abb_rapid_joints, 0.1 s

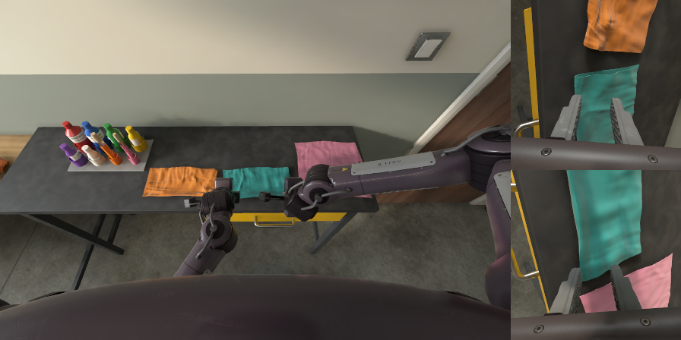R joints 74 34 -120 107 -36 -54 56, 461 -111 900, 57 0 -82, 82 0 57, 33. L joints -13 1 -30 106 39 -55 -101, 460 90 899, 57 0 -82, 82 0 57, 33. Torso joints 871. Base. Head 0 57. Camera 124 -1 1568, 54 0 -84, 0 -100 0
T_ROB_R: MoveAbsJ [74.3,34.4,-119.7,107.3,-35.7,-54.5,55.9], vmax, fine, tool0;
T_ROB_R: g_MoveTo 32.9;
T_ROB_L: MoveAbsJ [-13.2,1.3,-30.4,105.6,39.0,-55.1,-101.0], vmax, fine, tool0;
T_ROB_L: g_MoveTo 33.1;
Set_torso [871.3];
Set_base [0.0,0.0,0.0];
Set_head [0.0,57.4];

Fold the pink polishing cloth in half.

T_ROB_R: MoveAbsJ [74.7,34.9,-114.4,107.1,-46.5,-47.9,60.8], vmax, fine, tool0;
T_ROB_R: g_MoveTo 38.0;
T_ROB_L: MoveAbsJ [-9.0,2.2,-32.3,106.1,45.2,-64.7,-104.5], vmax, fine, tool0;
T_ROB_L: g_MoveTo 38.1;
Set_torso [872.1];
Set_base [-0.1,0.2,0.0];
Set_head [0.1,57.4];
